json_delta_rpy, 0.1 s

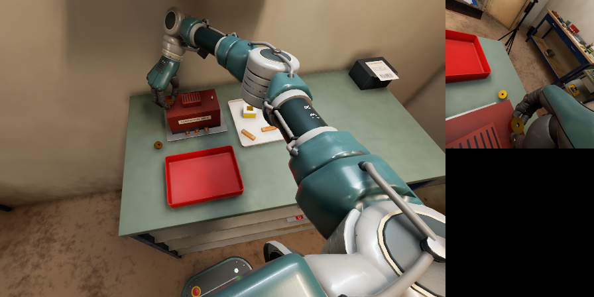R 639 -74 117, 0 2 -100, -43 90 2, 17, tips 13 31 124, 23 64 125, 5 62 125, -10 43 56, -22 42 51. Base. Head -24 57. Camera 120 -30 605, 49 -22 -84, -41 -91 0

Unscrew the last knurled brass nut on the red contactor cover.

{"arm": {"position": {"x": 0.2, "y": 0.5, "z": 0.0}, "rotation": {"roll": 0.1, "pitch": -0.2, "yaw": -0.6}, "grip": 0.03, "thumb": {"thumb_x": -0.2, "thumb_y": -6.1, "thumb_z": 2.5}, "index": {"index_x": 0.6, "index_y": 3.9, "index_z": 1.4}, "middle": {"middle_x": -0.4, "middle_y": 3.7, "middle_z": 1.9}}}
